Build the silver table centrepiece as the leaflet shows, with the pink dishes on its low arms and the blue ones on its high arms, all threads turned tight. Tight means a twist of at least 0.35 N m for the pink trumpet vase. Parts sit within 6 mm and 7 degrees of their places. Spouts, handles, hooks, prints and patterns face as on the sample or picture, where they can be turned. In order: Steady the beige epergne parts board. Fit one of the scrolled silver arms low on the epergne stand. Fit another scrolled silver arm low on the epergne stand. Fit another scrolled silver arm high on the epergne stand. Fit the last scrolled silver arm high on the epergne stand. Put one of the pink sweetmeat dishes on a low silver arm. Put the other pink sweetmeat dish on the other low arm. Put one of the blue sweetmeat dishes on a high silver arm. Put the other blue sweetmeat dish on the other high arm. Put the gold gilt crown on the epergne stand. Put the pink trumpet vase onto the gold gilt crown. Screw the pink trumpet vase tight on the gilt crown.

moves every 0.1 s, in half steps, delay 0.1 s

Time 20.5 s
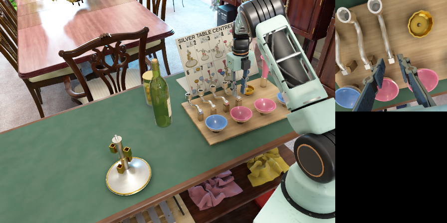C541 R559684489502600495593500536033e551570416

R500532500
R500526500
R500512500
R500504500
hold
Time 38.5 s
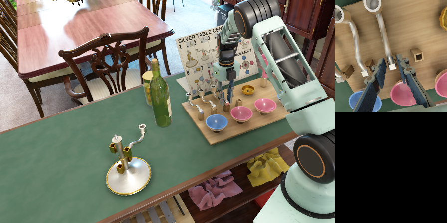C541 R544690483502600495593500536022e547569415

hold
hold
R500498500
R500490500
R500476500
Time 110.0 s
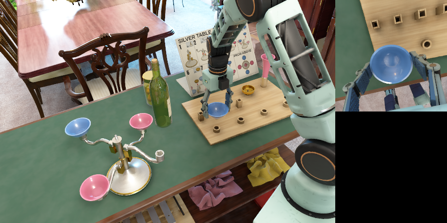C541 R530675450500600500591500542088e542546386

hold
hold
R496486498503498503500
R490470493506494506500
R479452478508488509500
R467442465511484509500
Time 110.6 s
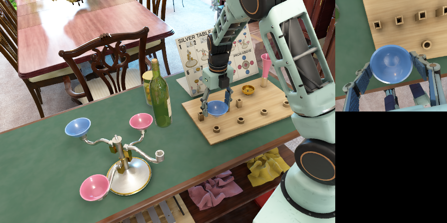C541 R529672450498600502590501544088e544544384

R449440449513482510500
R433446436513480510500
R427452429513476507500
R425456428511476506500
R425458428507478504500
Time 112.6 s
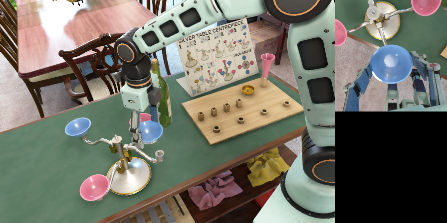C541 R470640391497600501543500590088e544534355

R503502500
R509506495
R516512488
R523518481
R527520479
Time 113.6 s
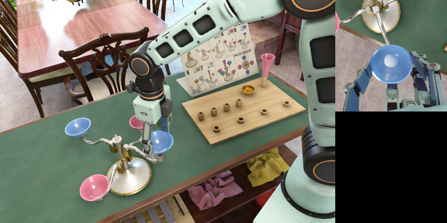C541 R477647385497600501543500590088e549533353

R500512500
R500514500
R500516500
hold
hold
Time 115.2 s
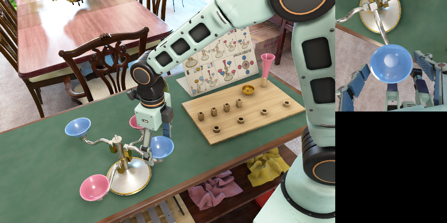C541 R477652385497600501543500590106e546534354

R528436535510520504472
R551458562511526506500
R569490586511530506500
R576514596510530507500
R577524598508526506500
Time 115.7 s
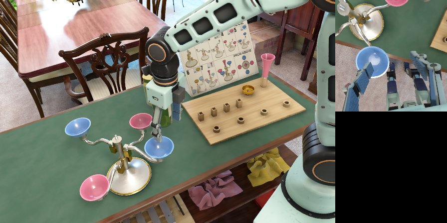C541 R487641398493599510559496581083e558530351

R576530596508524506500
R574532595507524504500
R576532596507524504500
R576530594507524504500
R576532594507524504500
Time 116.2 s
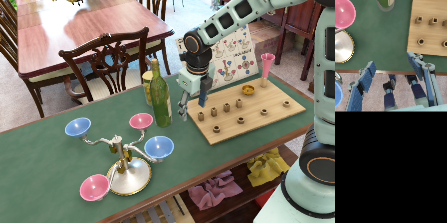C541 R507648424490598518576496564078e560530356

R574530595506524506500e475512538
R576530596504524504500
R574530595506524503500
R577532595506524503500
R577532595504524504500
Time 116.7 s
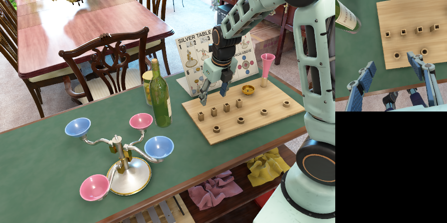C541 R528657450491597524589497545078e554534368

R576530594504522504500
R573530593504522502500
R576530594504524502500
R574532595503524503500
R574530592503524503500
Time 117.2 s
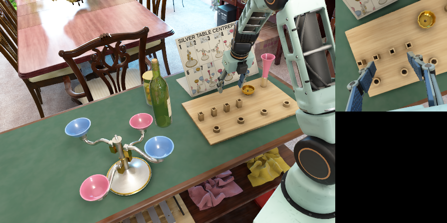C541 R549666476494596528597499524078e553543388

R573532591503524500500
R566532586503522500500
R562536582504522502500
R557542570504522502500
R544542558504518499500
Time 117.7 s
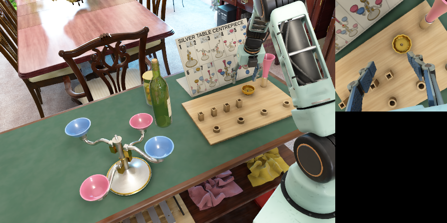C541 R568675501498595530600501503078e557558408

R528536537504514499500
R514530520504510499500
R505516509
hold
hold
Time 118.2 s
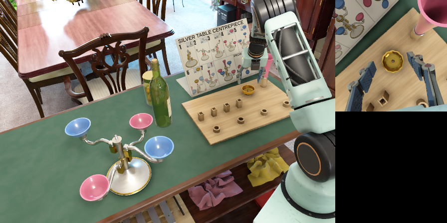C541 R576684510503595532600500491078e558568417

hold
hold
R500516500
R500534500
R501546501
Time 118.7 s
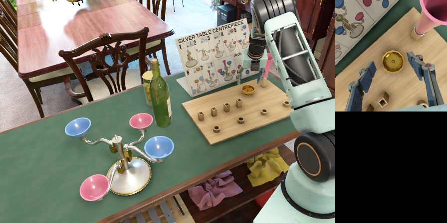C541 R575686510503595532600500491078e558568417

R500548503
R501540501
R501530499
R499514499
R499506499
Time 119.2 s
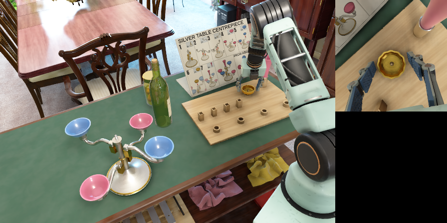C541 R576696510503595532600500491078e559574421

hold
R500500500500500500477
hold
hold
hold
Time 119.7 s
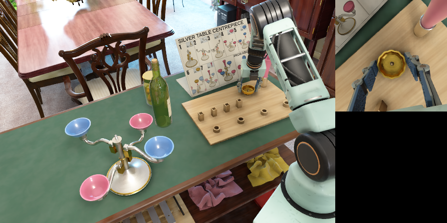C541 R575697510503595532600500491060e559574421

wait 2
R500498500500500500495
R500488500
R500476500
R500464500
R500452500e488478484
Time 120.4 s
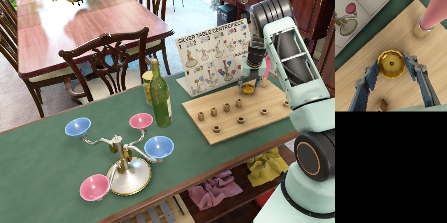C541 R575694510503595532600500491059e559573420

R500442500
R500444500
R501456501
R500472500
R500486500
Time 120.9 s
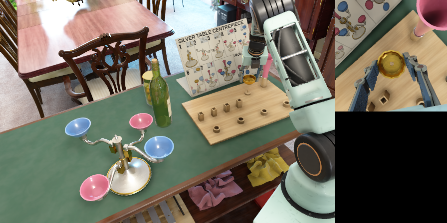C541 R575681510502595532600500491059e557567416

R500496500
hold
hold
R496486496500496500500
R486470488497490500500
R468454472496484501500
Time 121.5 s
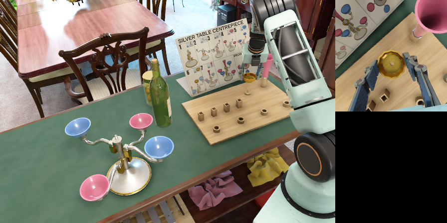C541 R575678510502595532600500492059e557565414

R449452458494480500500
R429452443496476498500
R415458432496476498500
R410466426496478498500
R410472426497478500500
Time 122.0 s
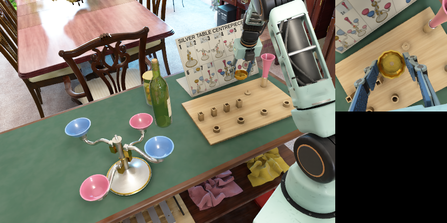C541 R560666497497596529599500512059e554553402

R407474426497478500500
R408474425497478500500
R407476426496478498500
R407476426497478500500
R408476427497478500500
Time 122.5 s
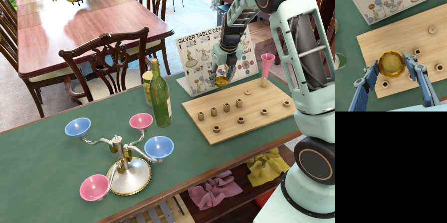C541 R535658477492596527595499532059e549543385

R408474425497478500500
R410476426497480500500
R408476425499478501500
R407476426499478501500
R407474426499478501500
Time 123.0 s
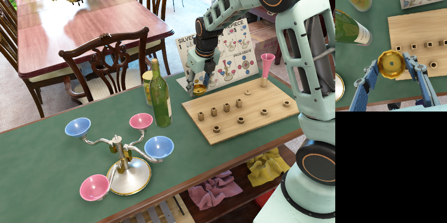C541 R510652456487596523586499550059e548537372

R408476427500478500500
R407474423500478500500
R407474423499478501500
R407474426500478503500
R410476429501480501500
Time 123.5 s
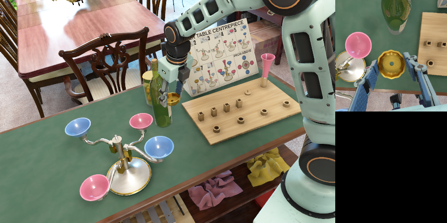C541 R485645436483596520574499567059e547535363

R410476426501480501500
R408476425500478503500e478504477
R412478429500478503500e475506480
R418484432501480501500e475508488
R419488436503480503500
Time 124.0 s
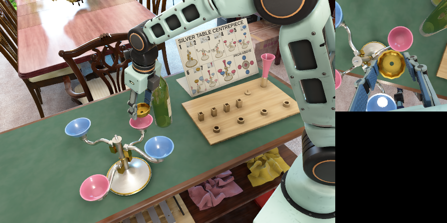C541 R460638415478596517559499581059e541536357

R426498440501480504500
R437510449500482506500
R458518465500484506500
R479520481498490504500
R492512494
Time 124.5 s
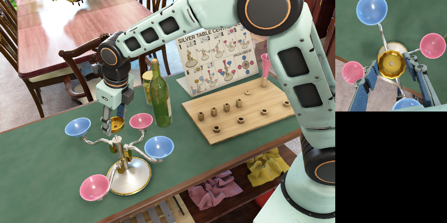C541 R442639401472595515544499590059e535538356

hold
hold
hold
R504510499
R506520497500498497500
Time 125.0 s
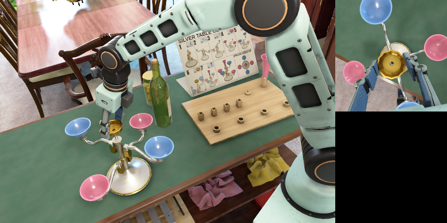C541 R441641400471595513543501590059e534539356

R504520496
R501514499
R499510501
R496510504
R497512503
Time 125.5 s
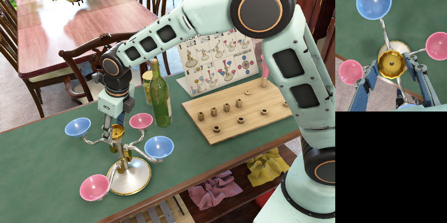C541 R442645400472595513542500591059e533540357

R500516500
R501510499
hold
hold
R501506499
R501512499
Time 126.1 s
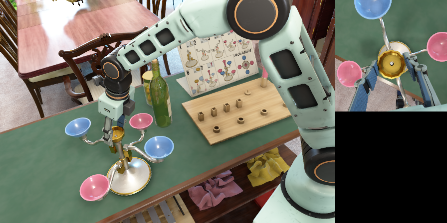C541 R441648400472595513542500591059e531540357

R501514499
R501510499499500499518
R501506499
hold
hold
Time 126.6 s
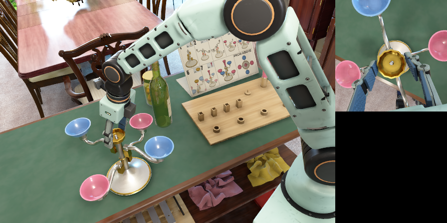C541 R441651400472595513542500591071e530541358

R500496500
R501484501
R506470506500502500500
R528468523500506500500
R554474542499512499503
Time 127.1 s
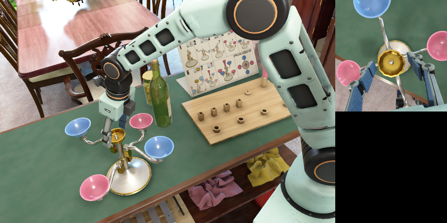C541 R442647400472595513543500590077e532540357

R577484560499516499503
R589494570500520497503
R593500574500522497500
R593500574500520497500
R593500574500520497500
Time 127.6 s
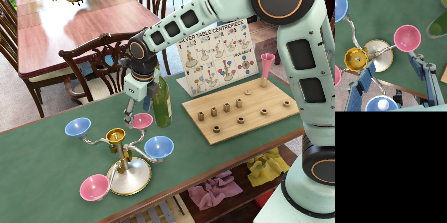C541 R462643416476596517556500583080e542536359

R593500574500520497500
R592500573500520497500
R593500574500520497500
R596500574499522499500
R596500574499522499500
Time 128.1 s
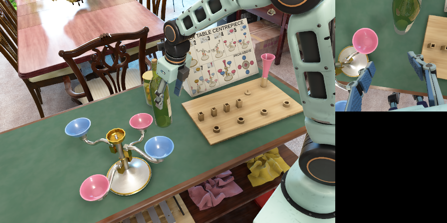C541 R488643437481596520571499571080e550534362

R596500574500520497500
R593500574501520499500
R593500574500520500500
R595500576500522500500e498510530
R595500576499520499500
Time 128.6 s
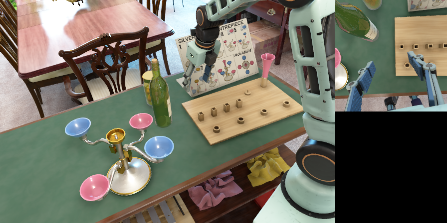C541 R513643457485596522583500556080e553535369

R593500574500520497500
R597500576501522499500
R595500573500520500500
R595500573499520499500
R593500574500520500500
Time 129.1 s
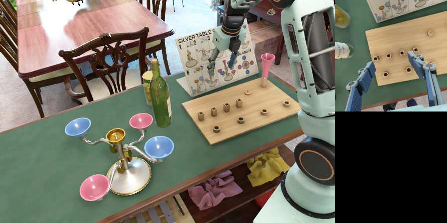C541 R539643477490597524592500538080e553539381

R595500573500520500500
R595500573499520501500
R592500573499520501500
R592500573499520499500
R592500573499520499500
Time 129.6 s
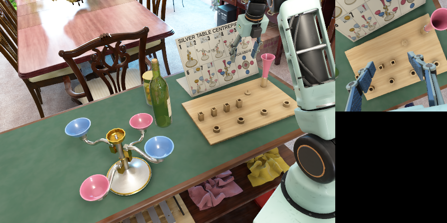C541 R565643497493597523598502520080e558548398

R588504568500520500500
R585508565500520500500
R578510561500520500500
R571518557499518499500
R560524548500516497500
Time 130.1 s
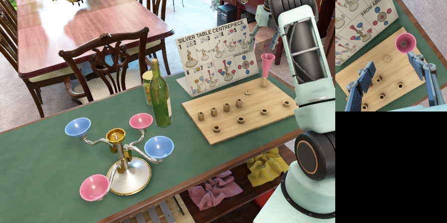C541 R588645516498598521600502501080e568565416

R540526533500514497500
R519522517501508499500
R508514509501504499500
hold
hold
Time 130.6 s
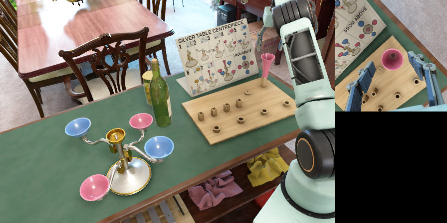C541 R598651523501598520600500491080e574577424

R499498499
hold
R500502500
R500516500
R500532500
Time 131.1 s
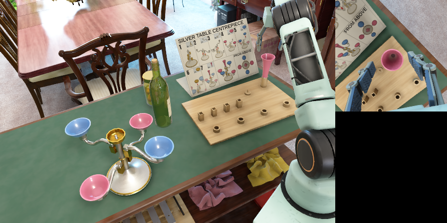C541 R598651523502598521600500491080e574577424

R500544503
R500546503
R500542500
R500530500e490510504
R500514500
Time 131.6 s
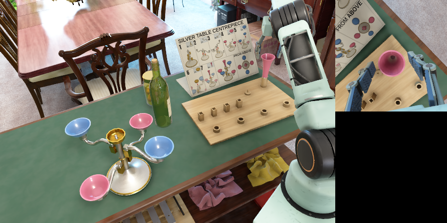C541 R598661523502598520600500491080e573580425

hold
hold
R500500500500500500475
hold
hold
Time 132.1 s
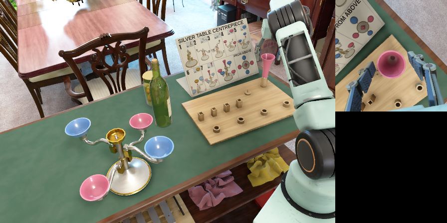C541 R598663523502598521600500491079e572581426

hold
hold
hold
R500498500
R500488500
R500476500
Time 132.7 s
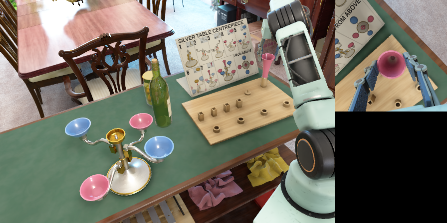C541 R598663523502598521600500491059e572581426

R501460499
R501450499
R500442500
R500444500
R500456500
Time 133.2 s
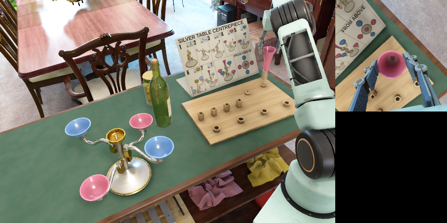C541 R598653523502598521600500491059e573578424

R500472500
R500486500
hold
hold
hold
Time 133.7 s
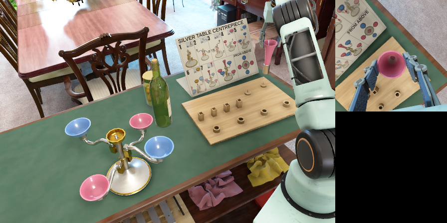C541 R598646523502598521600500491059e574577424

R487496490501492499500
R474492478500482497500
R451484461502472496500
R433480448500462494500
R417474433500450494500
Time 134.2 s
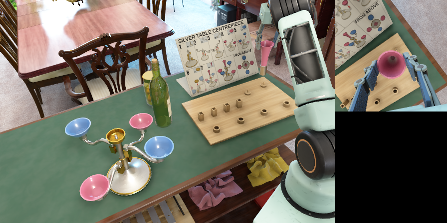C541 R591644518500598522600498507059e570569419

R410472426500444492500
R410472426500444492500
R410474426500444492500
R410474426500444492500
R407472426500444492500
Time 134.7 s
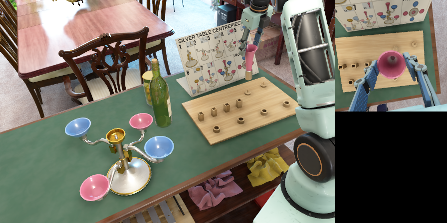C541 R566637498496597524582489556059e560548399

R407472426500444492500
R407474426502444490500
R410472426500444489500
R407472426499442490500
R408474427499444490500
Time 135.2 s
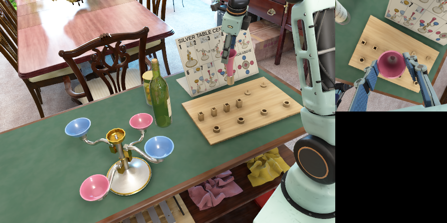C541 R541629477494597523541482589059e559537379

R407474426499444490500
R408472425499444490500
R410472426499444490500
R407472426497442489500
R405474424497442489500
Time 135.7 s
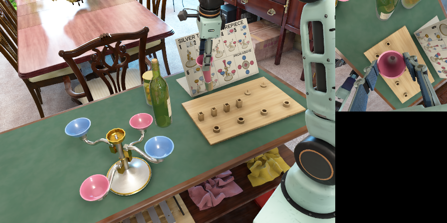C541 R516622457493598518487481597059e559533368

R408474427496444490500
R407472426495444491500
R408474427495444491500
R410474426495442491500
R410474426493442493500e463510502
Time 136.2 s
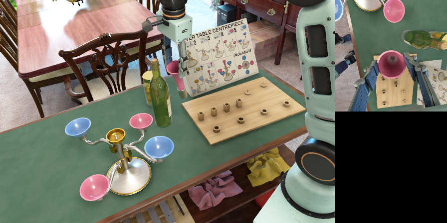C541 R491615436495599511436488576059e555533365

R408474427490444493500
R405474424490442493500
R410474426490442496500
R410474426489444497500
R410476426486442497500
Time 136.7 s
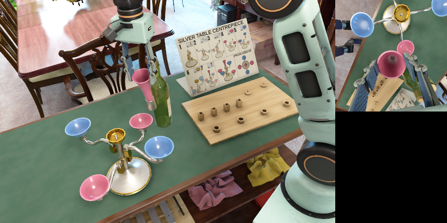C541 R466607416498600500405499531059e543538368

R407482426483440497500
R412486429480442500500
R426494438477446500500
R446506455477456500500
R471520478484476501500
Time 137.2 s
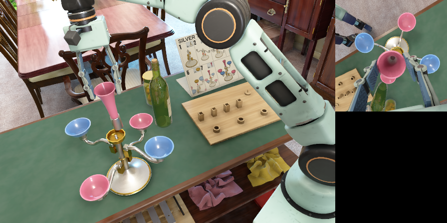C541 R443604397506598483402502478059e520553375

R492526494493492501500
R501516499
hold
hold
hold
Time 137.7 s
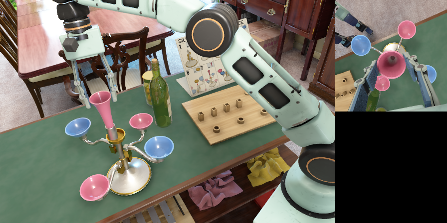C541 R441608395507597478404500471059e516559378

R501498501
hold
hold
R501498501
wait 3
R500504508
R500510517
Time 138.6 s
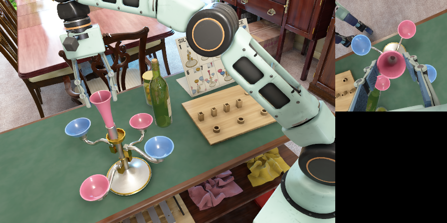C541 R441608396507597478404500471059e516559378

R500512523
R500512520
R500512511
R500510503
R501510499
